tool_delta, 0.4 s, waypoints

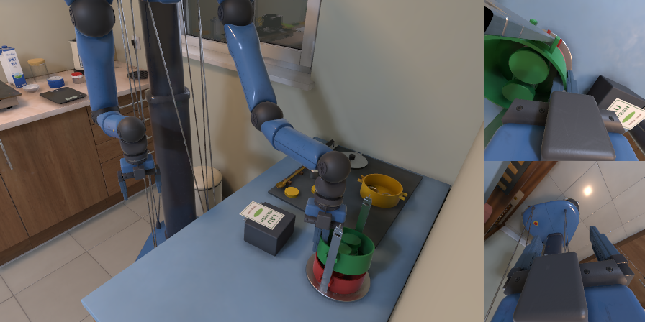R -305 637 814, 0 100 0, -93 0 -37, 94. L 218 621 579, -5 98 -20, -94 3 34, 7. Base. Camera 716, 1 53 85, 100 -3 0

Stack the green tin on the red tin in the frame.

R499500500 L500500499501496502493
